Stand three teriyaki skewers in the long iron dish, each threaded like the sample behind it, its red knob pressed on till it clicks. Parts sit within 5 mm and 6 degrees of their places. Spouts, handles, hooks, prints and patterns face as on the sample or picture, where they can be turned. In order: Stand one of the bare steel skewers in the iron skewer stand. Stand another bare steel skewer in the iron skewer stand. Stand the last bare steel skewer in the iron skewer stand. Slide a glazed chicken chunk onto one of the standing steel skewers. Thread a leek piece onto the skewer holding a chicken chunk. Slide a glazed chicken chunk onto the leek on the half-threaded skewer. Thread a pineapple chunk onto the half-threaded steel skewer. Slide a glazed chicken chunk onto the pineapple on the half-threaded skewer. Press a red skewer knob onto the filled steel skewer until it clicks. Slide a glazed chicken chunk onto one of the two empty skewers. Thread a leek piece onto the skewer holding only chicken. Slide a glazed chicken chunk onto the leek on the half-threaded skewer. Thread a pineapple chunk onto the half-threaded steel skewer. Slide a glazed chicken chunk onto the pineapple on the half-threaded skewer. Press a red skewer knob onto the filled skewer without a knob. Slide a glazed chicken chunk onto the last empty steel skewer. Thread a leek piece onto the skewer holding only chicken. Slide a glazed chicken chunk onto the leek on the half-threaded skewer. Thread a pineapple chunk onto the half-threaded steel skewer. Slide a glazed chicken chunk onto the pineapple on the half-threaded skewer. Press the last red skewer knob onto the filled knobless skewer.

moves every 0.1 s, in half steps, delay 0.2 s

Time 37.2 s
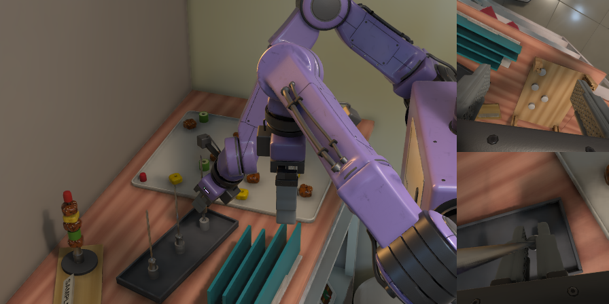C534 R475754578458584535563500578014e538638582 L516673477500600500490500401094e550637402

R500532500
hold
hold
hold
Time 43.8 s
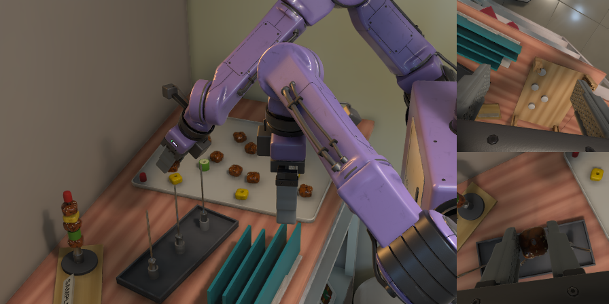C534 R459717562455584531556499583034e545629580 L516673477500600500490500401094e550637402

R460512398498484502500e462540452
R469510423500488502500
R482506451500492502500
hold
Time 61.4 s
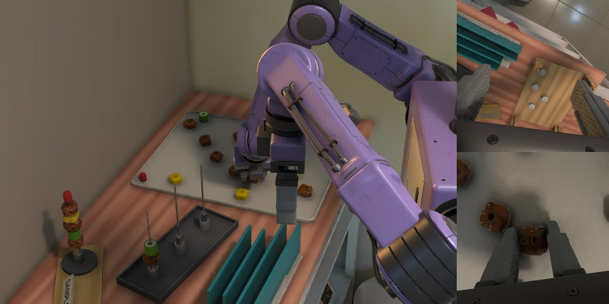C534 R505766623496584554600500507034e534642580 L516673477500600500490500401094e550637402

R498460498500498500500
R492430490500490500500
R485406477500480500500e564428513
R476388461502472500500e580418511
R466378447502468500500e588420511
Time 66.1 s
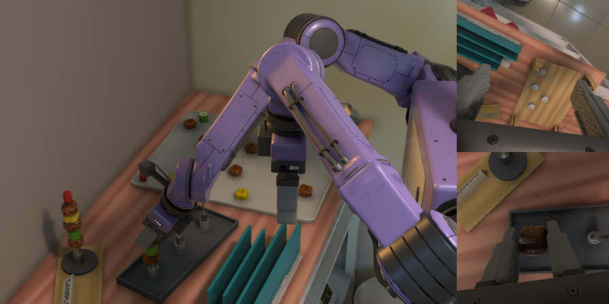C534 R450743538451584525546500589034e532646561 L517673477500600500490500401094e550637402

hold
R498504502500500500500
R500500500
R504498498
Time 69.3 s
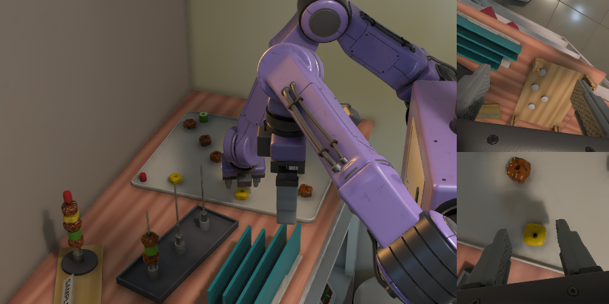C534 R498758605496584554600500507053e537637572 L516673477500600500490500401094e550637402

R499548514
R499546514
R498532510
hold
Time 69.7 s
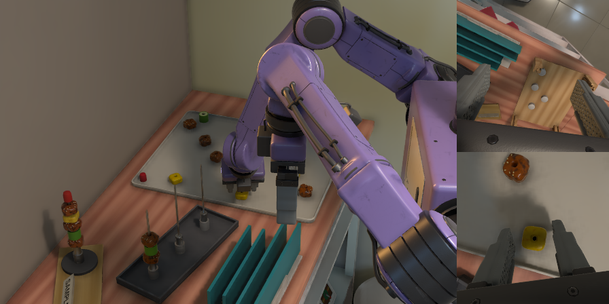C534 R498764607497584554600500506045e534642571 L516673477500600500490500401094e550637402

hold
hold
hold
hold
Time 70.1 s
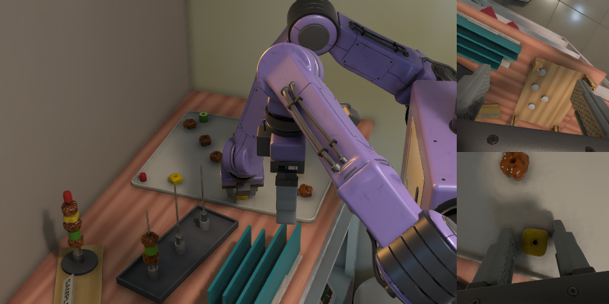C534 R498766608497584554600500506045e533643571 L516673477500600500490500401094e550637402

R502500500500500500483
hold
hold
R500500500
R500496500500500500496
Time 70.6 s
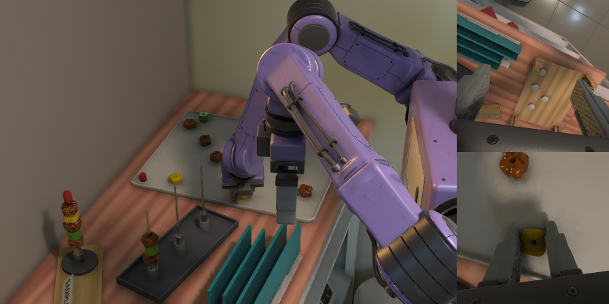C534 R498766608497584554600500506030e533643571 L516673477500600500490500401094e550637402

R500482500500498500500
R500460500500496500500
R498430498500488500500
R494402494500480500500
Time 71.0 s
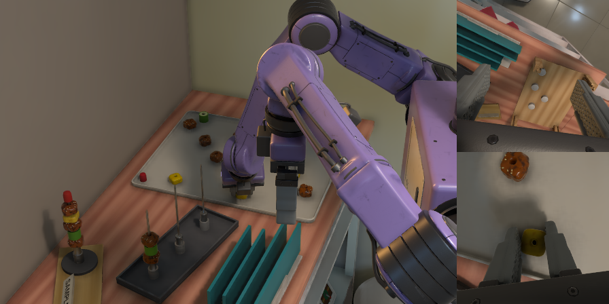C534 R498764608496584554600500507029e534641571 L516673477500600500490500401094e550637402

R487380481500472500500e579414525
R477370467500468500500
R466368453500466500500
R456372442500466500500
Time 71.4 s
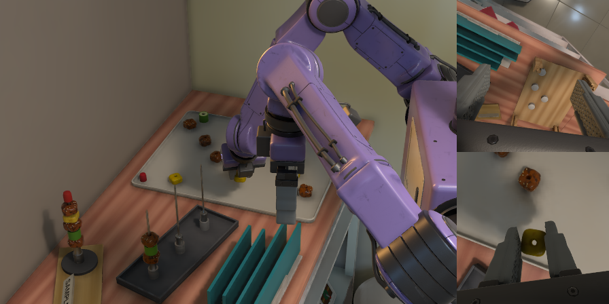C534 R496747605489584553598500520029e545629574 L516673477500600500490500401094e550637402

R449378430500464500500
R441388420500464500500
R434404407500464500500
R428422397500464500500
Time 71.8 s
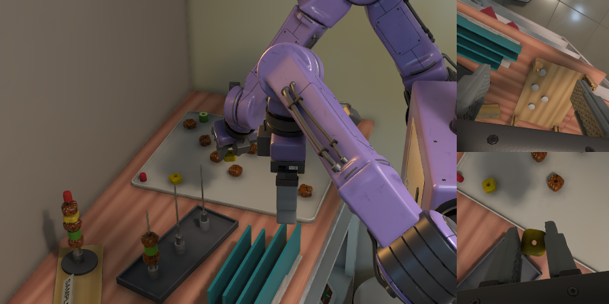C534 R490730597480584551593500536029e554622577 L516673477500600500490500401094e550637402

R420444387500464500500e486508491
R417464381500462500500
R413482376498462500500
R413494374498462500500
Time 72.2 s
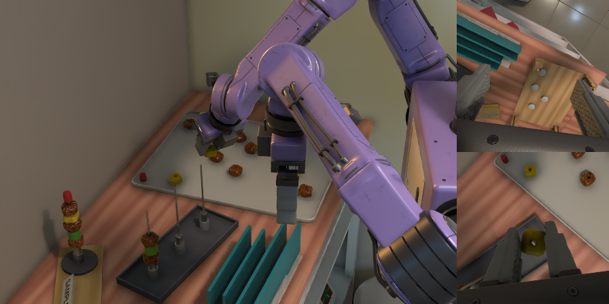C534 R477717578470584546583499556029e556620576 L516673477500600500490500401094e550637402

R413502372498464502500
R413508372500464502500
R415510377500464502500
R421512383500466502500
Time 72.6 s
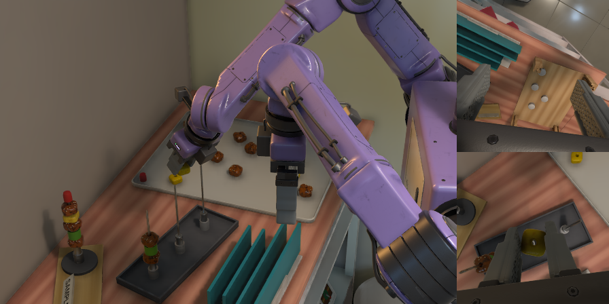C534 R465716561463584539572499569029e550625572 L516673477500600500490500401094e550637402

R434510401498470502500
R447510424498476502500
R468506453
hold
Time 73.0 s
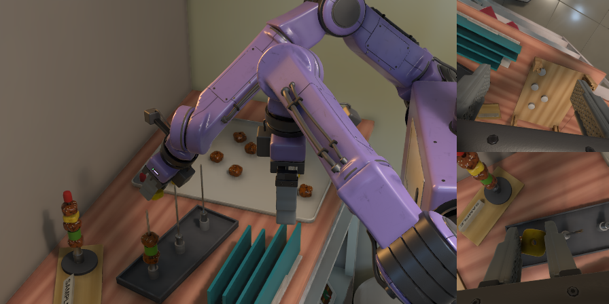C534 R452718542456584531558500582029e540634564 L516673477500600500490500401094e550637402

hold
R498500498
hold
hold
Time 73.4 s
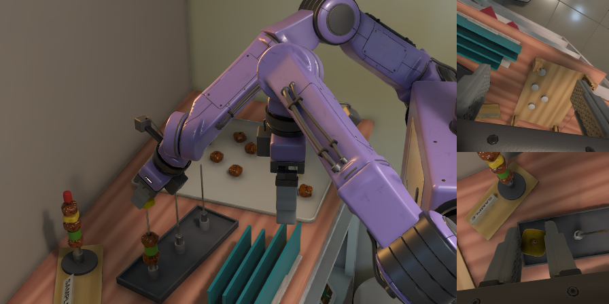C534 R450718539454584530555500584029e539636563 L516673477500600500490500401094e550637402

R500508500
R500516500
R500522500
R500526500e490512502
R500536500
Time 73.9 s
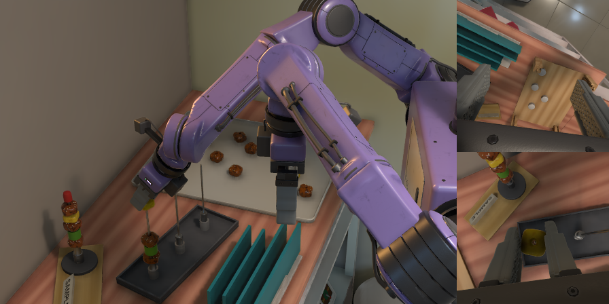C534 R450720539454584530555500584029e539636563 L516673477500600500490500401094e550637402

R500548500
R500564502
R500578500
R500576502
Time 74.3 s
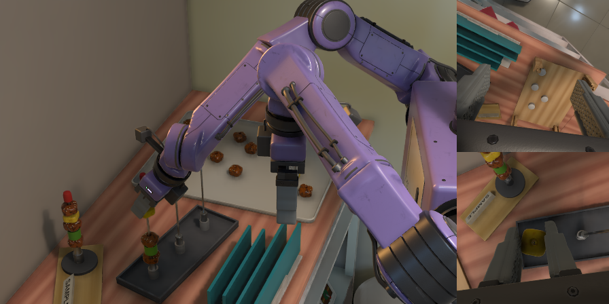C534 R450725539454584530555500584029e537639563 L516673477500600500490500401094e550637402

R500568500
R500546502
hold
hold
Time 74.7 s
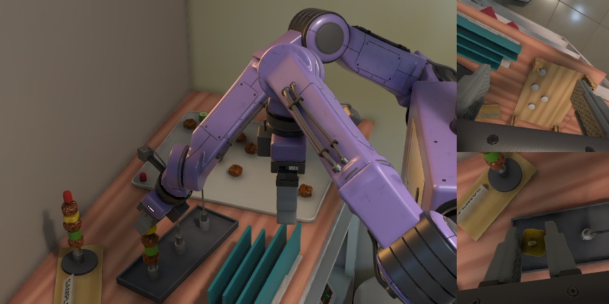C534 R450736539454584530555500584029e534643560 L516673477500600500490500401094e550637402

hold
R500506500
hold
R500506500500500498519
hold
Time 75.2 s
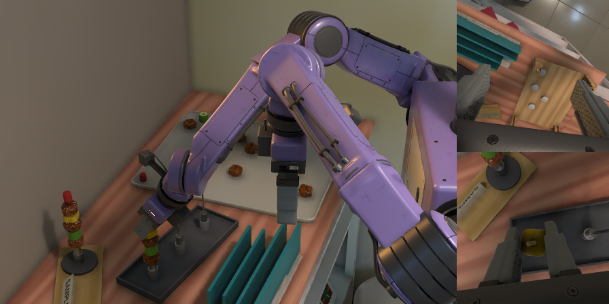C534 R450737539454584530555501584029e534644559 L517673477500600500490500401094e550637402

hold
hold
R502496500
R514490493
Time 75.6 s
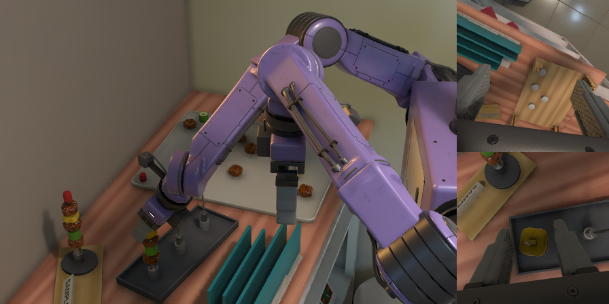C534 R450738539455584530555500584048e533645559 L516673477500600500490500401094e550637402

R531484483
R559474474500506500500e526462495
R583464475500514500500e536450499
R604464506500526500500e546438506
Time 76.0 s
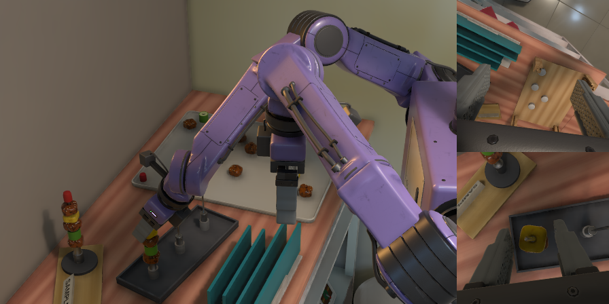C534 R451737538455584530555500584048e534643559 L516673477500600500490500401094e550637402

R612470546500534500500e556434512
R611480586500542500500e557434518
R604488608500544500500e555442524
R595496624500546498500
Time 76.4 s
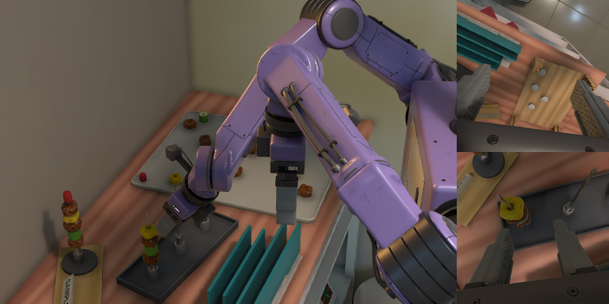C534 R465732537458584534563501577048e541634559 L516673477500600500490500401094e550637402

R587502632500546498500
R581508635502546498500
R573512639502546498500
R562520641500546498500
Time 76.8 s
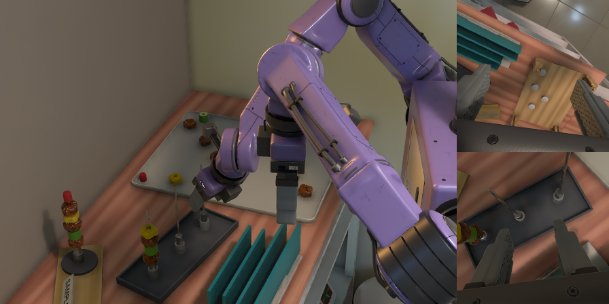C534 R481731555466584543580501561048e549626564 L516673477500600500490500401094e550637402

R552526644500546498500e502496542
R540534644500546500500e488508544
R528542645502544500500e476518541
R516548643502544500500e465528533
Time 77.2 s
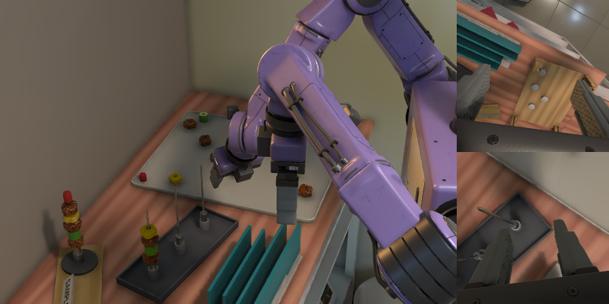C534 R492734580480584550593500537048e552623571 L516673477500600500490500401094e550637402

R508552640502544500500e455538536
R503556638500544500500e450548544
R499558636500544500500e448556554
R497562632500542500500
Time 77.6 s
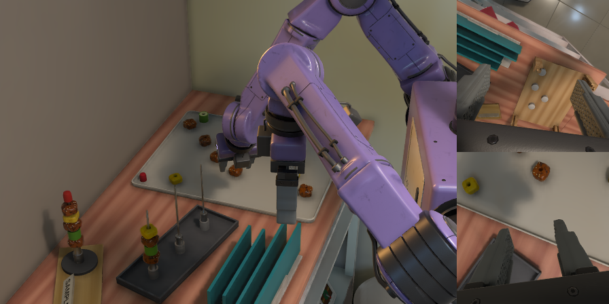C534 R494742602493584554599500513048e546628577 L516673477500600500490500401094e550637402

R497566622502540500500
R500566598502534500500
R503560568502526500500
R502542538500516500500
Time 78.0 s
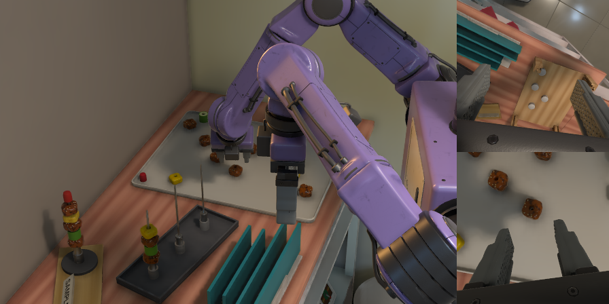C534 R494750620504584554600500493048e540635584 L516673477500600500490500401094e550637402

hold
hold
hold
hold
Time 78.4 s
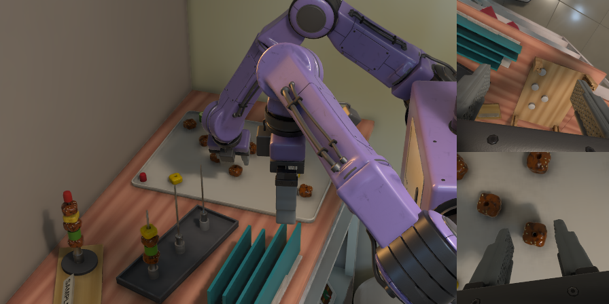C534 R494758629511584553598500481048e535643588 L516673477500600500490500401094e550637402

hold
R500518506
R502536510
R501548514
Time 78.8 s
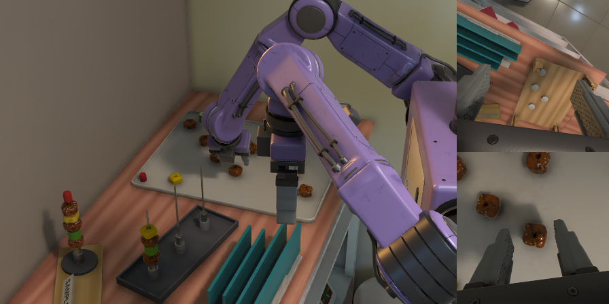C534 R494759629511584553598500481048e535643588 L516673477500600500490500401094e550637402

R502546512
R502532510
hold
R502506502
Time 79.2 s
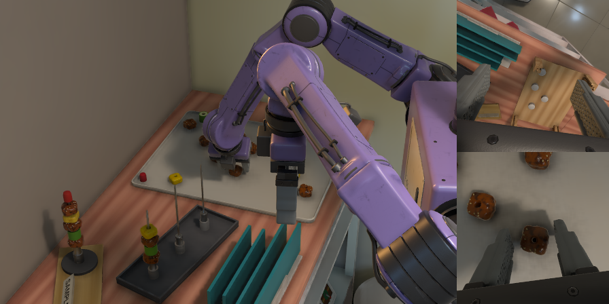C534 R495765631511584553598500481048e533648589 L516673477500600500490500401094e550637402

hold
hold
hold
R500500500500500500483
hold
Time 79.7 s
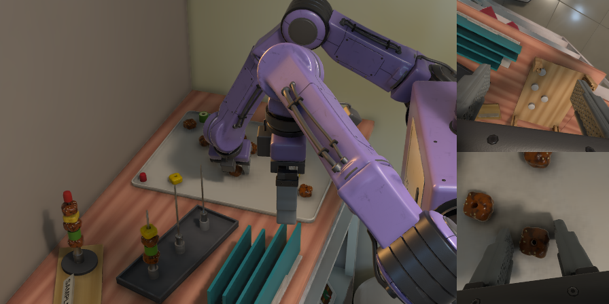C534 R495766631511584553598500481048e532649589 L516673477500600500490500401094e550637402

hold
hold
R500496500
R500482500500500500496
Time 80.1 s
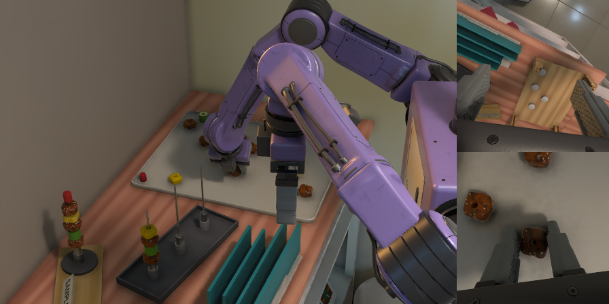C534 R495766631511584553598500481034e532649589 L516673477500600500490500401094e550637402

R498462496500496500500
R493436484500488500500
R483414467500478500500e540434490
R472400443502468500500e547426480
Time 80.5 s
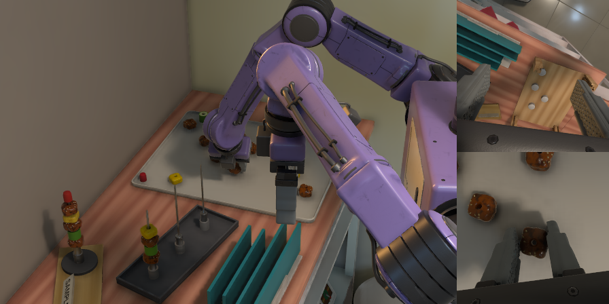C534 R495763631510584553598500482033e533648589 L516673477500600500490500401094e550637402

R463396424502462500500
R456398410500460500500
R452402404500460500500
R450404400500458500500
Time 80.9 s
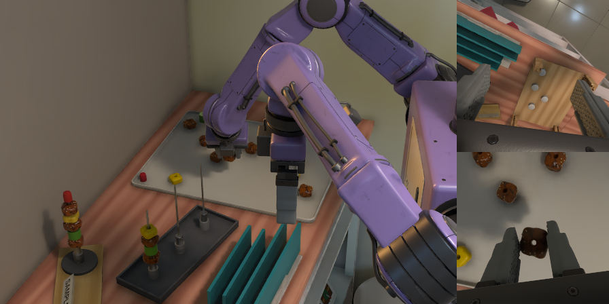C534 R490748622500584555600500499033e539637586 L516673477500600500490500401094e550637402

R450408398500458500500
R448412394500458500500
R446418390500458500500
R442424386500458500500
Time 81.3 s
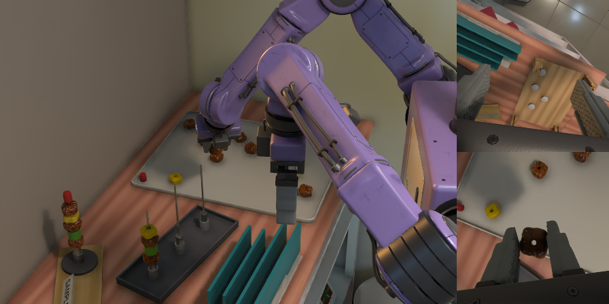C534 R482733607488584553598500521033e547628581 L516673477500600500490500401094e550637402

R441432382500458500500e511490484
R441446376500458500500
R439458371500458500500
R437472367500458500500
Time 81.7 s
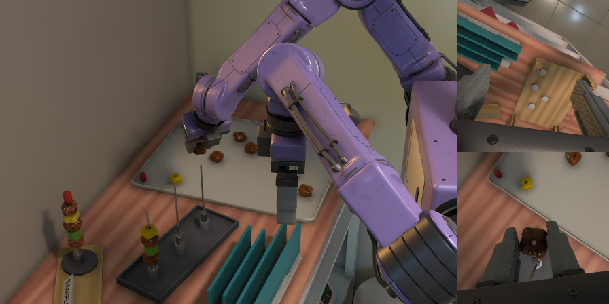C534 R472720586475584549589500546033e551624577 L516673477500600500490500401094e550637402

R435484365500458500500
R435496363498456500500
R435504363498456500500
R437510369498458500500
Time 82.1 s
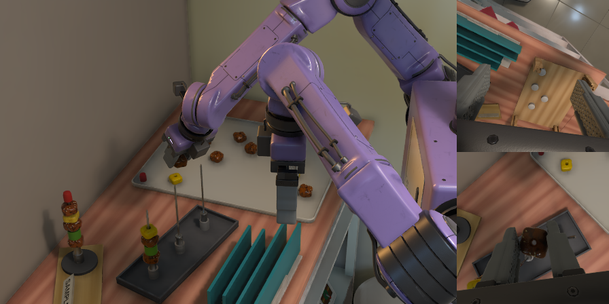C534 R463716568466584543578499562033e548626573 L516673477500600500490500401094e550637402

R441512378500462502500e459546466
R450512396500468502500e465542473
R461510418500474502500e473534479
R476506449e485522485
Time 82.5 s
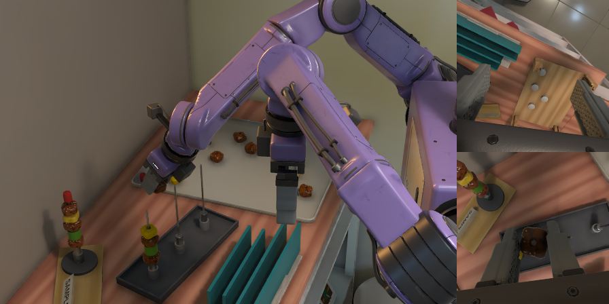C534 R453718545457584534561499579033e540634566 L516673477500600500490500401094e550637402

Re492510494
R496502492498496500500
hold
hold
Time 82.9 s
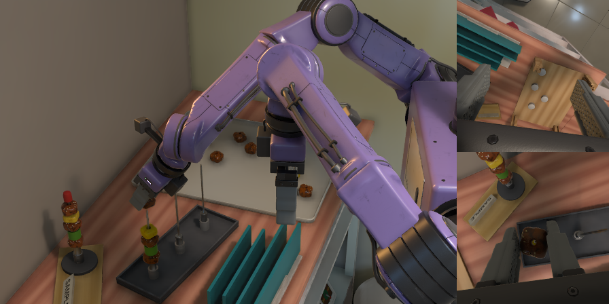C534 R450719539455584531555500583033e538637564 L516673477500600500490500401094e550637402

hold
R500508500
R500516500
R500524502
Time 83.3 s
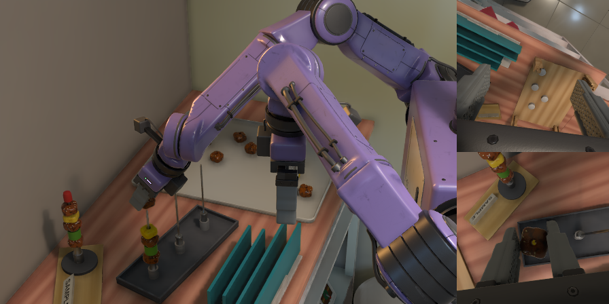C534 R450719539454584530555500584033e538637564 L516673477500600500490500401094e550637402

R500530502
R500544502
R500556500
R500562500
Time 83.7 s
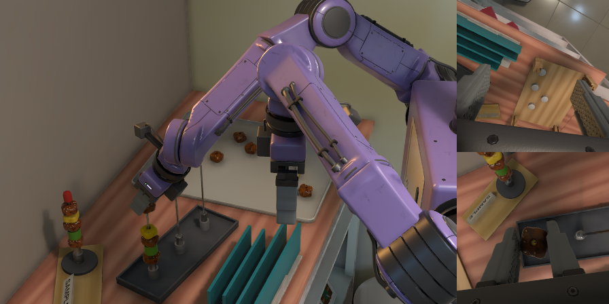C534 R450723539454584530555500584033e537638563 L516673477500600500490500401094e550637402

R500562500
R500548502
hold
hold
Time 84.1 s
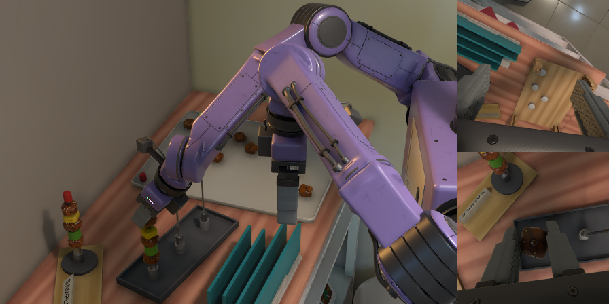C534 R450732539454584530555500584033e535642561 L517673477500600500490500401094e550637402

hold
hold
hold
R500506500500500498519
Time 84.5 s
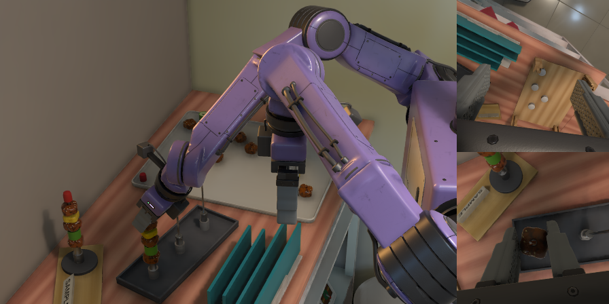C534 R450733539454584530555500584033e535642561 L517673477500600500490500401094e550637402

hold
hold
hold
R500496500
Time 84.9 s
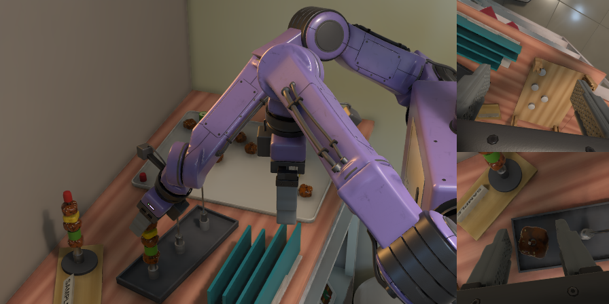C534 R450734539455584530555500584052e534643561 L516673477500600500490500401094e550637402

R502482498
R504462498
R506432502500502502500
R508410510500504500500
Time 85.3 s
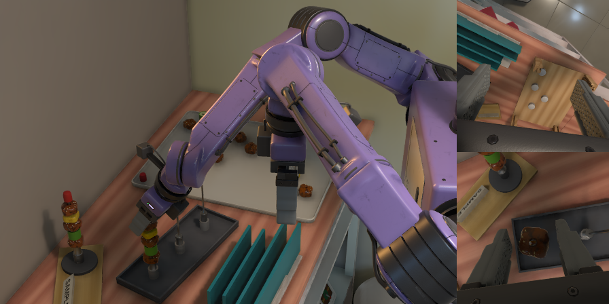C534 R450732539455584530555500584052e534642561 L516673477500600500490500401094e550637402

R502416542500508500500
R497440582500510500500
R487482616500512500500
R483516633500512500500e497502566
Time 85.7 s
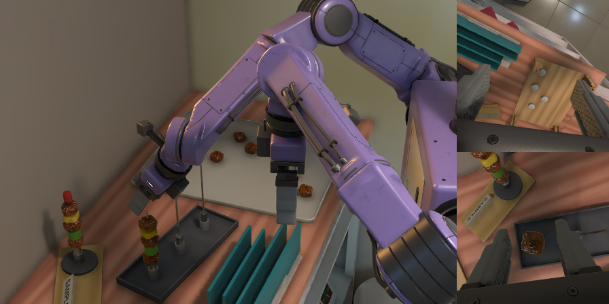C534 R450720542455584531557500582052e538637564 L516673477500600500490500401094e550637402

R481540637500512500500e489514564
R481552637500512500500e484524561
R483558635502514500500e482530555
R483562633502514500500
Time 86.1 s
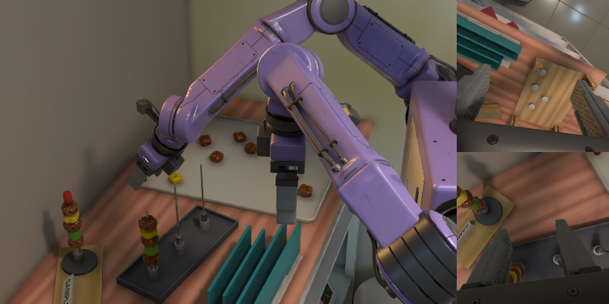C534 R448722562457584533562500578052e539635573 L516673477500600500490500401094e550637402

R483564631500514500500
R481566631500512500500
R481568633500512500500
R481570631500512500500
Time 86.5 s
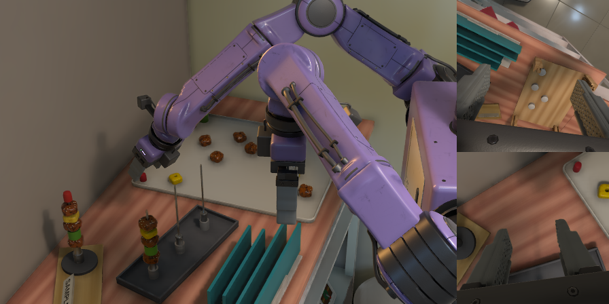C534 R444733585460584537568500573052e535642584 L516673477500600500490500401094e550637402

R481568631500514500500
R481568629502514500500
R481570625502512502500
R481572617502512502500
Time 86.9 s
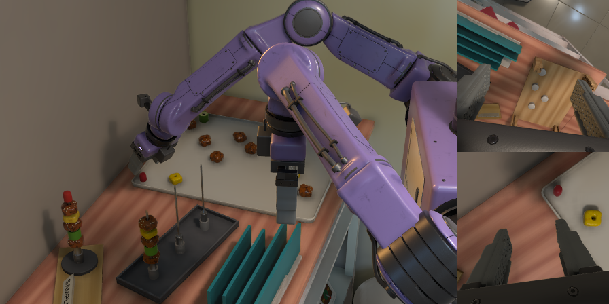C534 R441742604463584539573500569052e532649590 L516673477500600500490500401094e550637402

R482568593500510502500
R483562567500508500500
R489544538
hold
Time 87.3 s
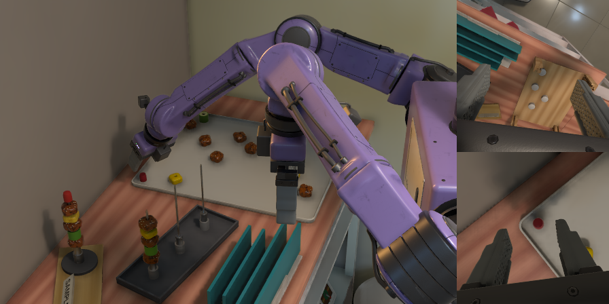C534 R438754621465584542577500564052e529661596 L516673477500600500490500401094e550637402

hold
hold
hold
hold
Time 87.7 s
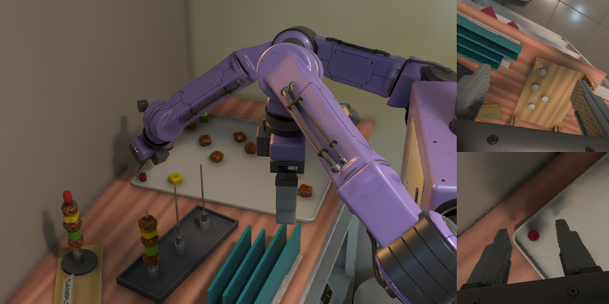C534 R437758625466584542578500563052e528668597 L516673477500600500490500401094e550637402

R494520504500500500473
R490536508
R488548510
R490546510
